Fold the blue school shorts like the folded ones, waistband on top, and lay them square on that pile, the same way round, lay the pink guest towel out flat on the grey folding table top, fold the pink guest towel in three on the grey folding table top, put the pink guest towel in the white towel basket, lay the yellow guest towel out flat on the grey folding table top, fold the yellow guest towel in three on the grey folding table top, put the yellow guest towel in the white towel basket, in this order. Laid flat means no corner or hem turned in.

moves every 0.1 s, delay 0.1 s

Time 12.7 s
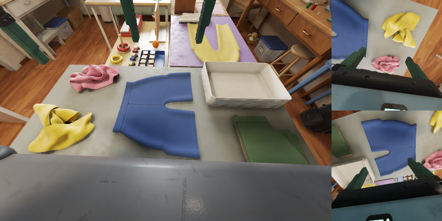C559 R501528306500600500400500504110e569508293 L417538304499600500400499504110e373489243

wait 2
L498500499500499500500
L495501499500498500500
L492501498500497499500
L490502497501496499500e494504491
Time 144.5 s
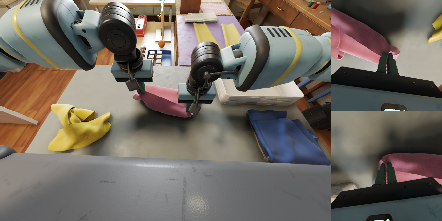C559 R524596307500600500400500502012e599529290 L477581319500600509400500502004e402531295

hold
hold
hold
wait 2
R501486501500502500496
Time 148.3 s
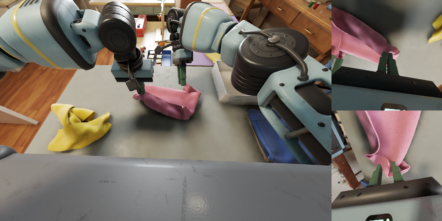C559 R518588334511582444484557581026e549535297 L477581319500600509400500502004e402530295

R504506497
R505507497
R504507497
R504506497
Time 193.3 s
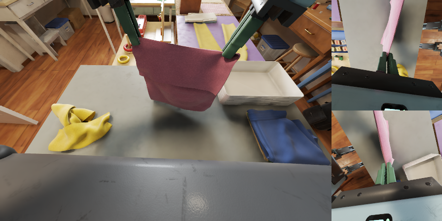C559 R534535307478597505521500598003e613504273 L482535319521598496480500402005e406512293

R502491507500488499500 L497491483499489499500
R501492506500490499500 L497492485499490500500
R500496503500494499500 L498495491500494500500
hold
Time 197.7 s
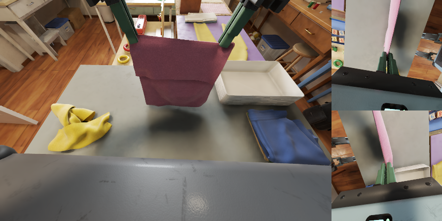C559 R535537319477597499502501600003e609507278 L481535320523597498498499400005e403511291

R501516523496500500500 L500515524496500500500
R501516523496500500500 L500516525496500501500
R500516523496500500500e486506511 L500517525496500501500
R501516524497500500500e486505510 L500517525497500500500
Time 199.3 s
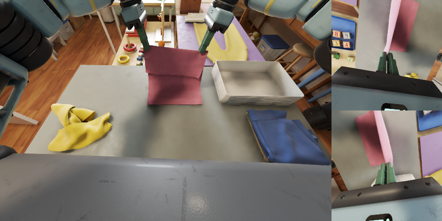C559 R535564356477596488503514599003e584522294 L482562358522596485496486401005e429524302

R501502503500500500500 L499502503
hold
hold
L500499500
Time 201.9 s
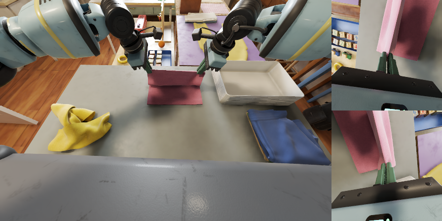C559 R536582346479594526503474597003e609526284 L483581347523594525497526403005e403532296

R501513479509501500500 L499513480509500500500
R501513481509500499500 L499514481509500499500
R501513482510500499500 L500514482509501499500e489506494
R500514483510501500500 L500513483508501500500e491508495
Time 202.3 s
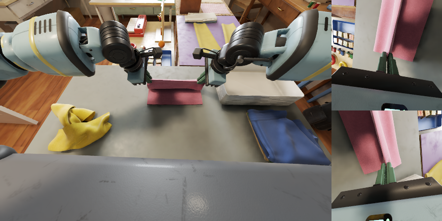C559 R536587337479590538503461592003e616528279 L483587339524590537497539408005e397535293

R501514484509501500500 L500513483508501500500e493526495
R500513484508500499500 L500513485508500500500e493543493
R500512484508500499500 L499513486508500500500e495547491
R500510486508501499500 L499511487508500500500e495541489
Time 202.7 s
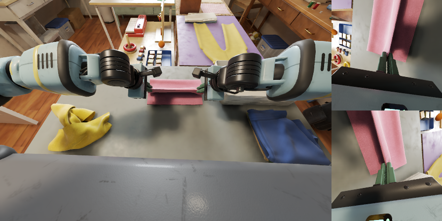C559 R536593330480584550503449586003e619532277 L483593332524584548496550414005e394546290

R500511487507501500500 L500511487508500500500e496535489
R500510488507500500500 L500509488507500500500e498528490
R501509488507500499500 L500509489506501500500e498524490
R500507490506501499500 L500508491506501500500e499520491
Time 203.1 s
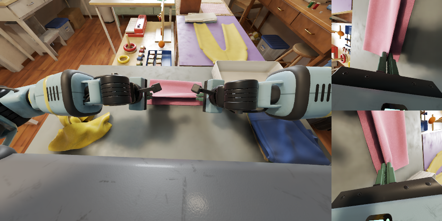C559 R536598324480578559504440580003e621537275 L483597327525578557496560420005e393561286

R500505494 L499505494e499512494
R500502498501500500500
L500500500
hold
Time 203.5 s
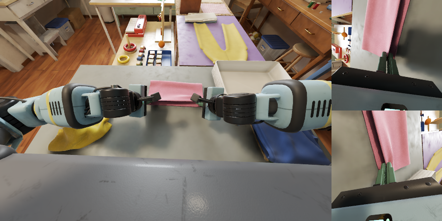C559 R536600321481575563504436577003e621540275 L483599324526575561495564423005e392567283

hold
hold
R500502500501500500500 L500503499
R500504499 L500505499501500499500e500509495
L500504499e500509495
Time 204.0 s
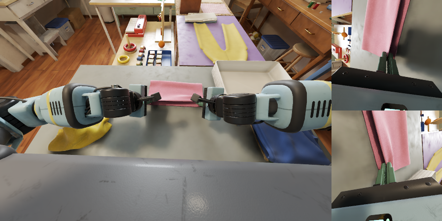C559 R536600321481575563504436577003e621540275 L483600324526575561495564423005e392567283

hold
R500500500
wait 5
R499499500
hold
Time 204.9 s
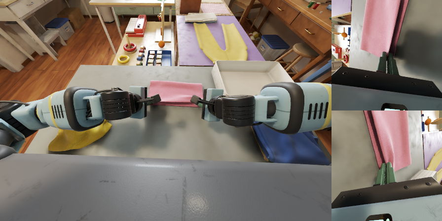C559 R536601321481575563504436577003e621541275 L483601324526575561496564424005e392569282

R500500500
hold
R501500500501501500514 L500500500500499500508
R500500500501501500509
R500500500500500500500 L500500500500500500500
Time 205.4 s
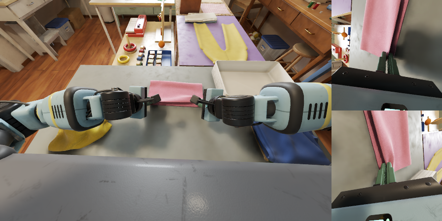C559 R536601321481575564504436576009e621541275 L483601324526575561496564424013e392570282

hold
hold
hold
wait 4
R499494491499500500500 L500495491499500500500e501504498
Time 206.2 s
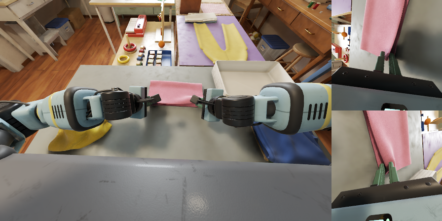C559 R536601321481575564504436576012e621541275 L483601324526575561496564424013e392570282

R499488483497500500500 L499488483497500501500e503509497
R499484483495500500500 L500485483494501501500e505508500
R499485488492500501500 L501485488492500501500
R499485493489500501500 L502484493490500501500
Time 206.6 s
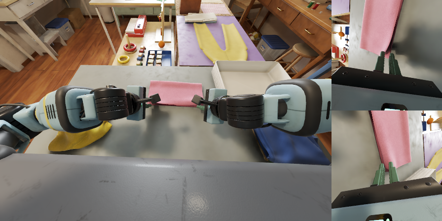C559 R536596315481578560504440580012e622538275 L483596318526579556495559420013e393572281

R498484496487500501500e499479500 L503483496487500501500
R498486498486500501500e497479501 L503486498486500500500
R497487500486500501500 L504488501486500500500
R497489505486500501500 L504489506486500500500
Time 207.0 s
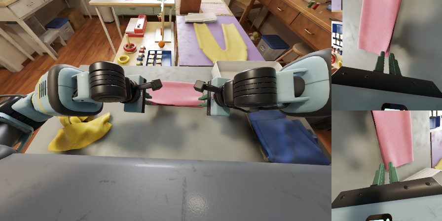C559 R535590313480588544505456590012e621530275 L484590316525588541495543410013e397568286

R498492510486500502500 L504490511486501500500
R499493515487499503500 L503493515487501499500
R499494518488499502500 L504495518489500499500
R498496519489500502500 L503496520490500499500
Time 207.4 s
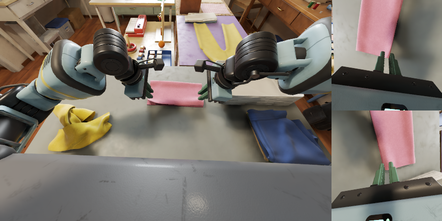C559 R534586318477594525506475597012e619527276 L485586321526594522494524403013e402565290

R499498517491500502500 L502497519491500499500
R500499510 L501499511495500500500
R500499503499500500500
R500500500
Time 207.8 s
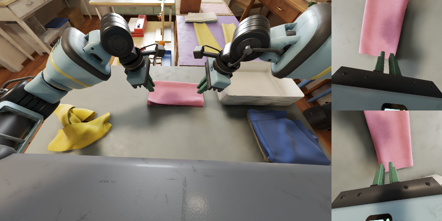C559 R534585324475596515506486599012e616528279 L486585327527596511494513401013e406563292

hold
hold
hold
R502502506498500499540 L499502506499500501540
R504504512497500499540 L497504512497500502540
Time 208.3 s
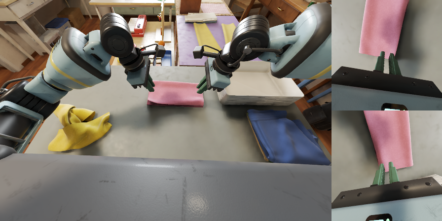C559 R534585324475596515506486599012e616528279 L486585327526596512494514401013e406563293

R505506515496500498540 L496506516496500502540
R506508515495500498540 L496508516496499502540
R505510513494500498540 L497510513496499503540
R504511511495500498540 L498511510496499503540
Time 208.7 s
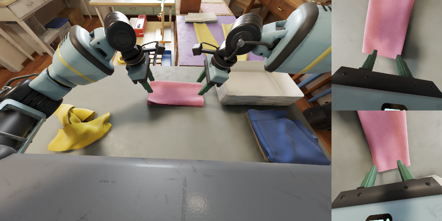C559 R536587330477597509505492600062e613529282 L485587333524597507495508400059e409562294

R503513508496500498527 L499513507496500503531
R502515504498500498500e493503505 L500515505
R501516502499500498500e494502504 L500517503499500502500
R501517502499500498500 L500517502499499502500
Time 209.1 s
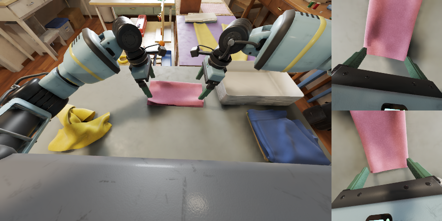C559 R537593333480598503505498600104e609531285 L484593336520598501494502400104e412563295

R500517502498500499500 L500517501499500501500
R500515501499500499500 L500515501499500501500
R500509500 L500509500
hold
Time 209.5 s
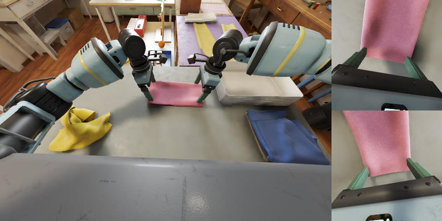C559 R537600334482598501505500600104e607534286 L484600337518598499495500400104e413566294

hold
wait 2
L500501500
R500501500
R500502500 L500502500
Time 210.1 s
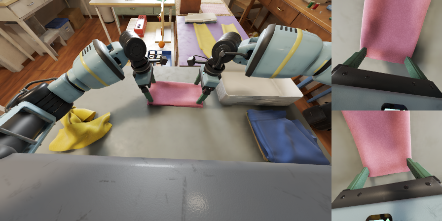C559 R537601334483598501505500600104e607535286 L484601337517598500495500400104e413566294

R500502500 L500502500
R500502500
R500502500 L500501500
R499502500
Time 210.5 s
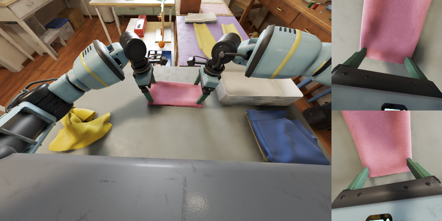C559 R537602334483598501505500600104e607535286 L484602337517598500495501400104e413566294

R499502500 L500502500
hold
hold
hold
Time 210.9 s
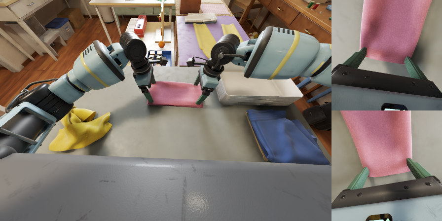C559 R537603334483598501505500600104e607535286 L484602337517598500495501400104e413567294

R501494501 L500495500
R501487502499500500500 L500488501499500500500
R501482503 L500484502
R500481504 L500483504
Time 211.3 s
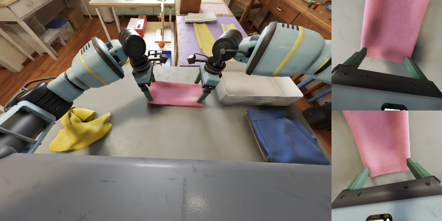C559 R537599334483598500505500600104e607534286 L484599337517598499495500400104e413565294

R501482507 L500482508
R501483511 L501483511
R501486513 L501486513
R500489513 L501489514
